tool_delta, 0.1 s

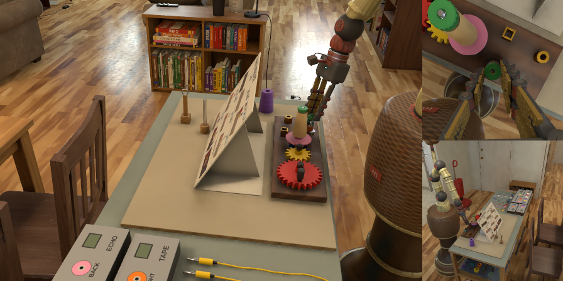R 334 621 1152, -24 97 -8, -31 0 95, 27. Base. Camera 751, 0 53 85, 100 0 0

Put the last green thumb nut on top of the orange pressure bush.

R496500514500500500491 B500500500
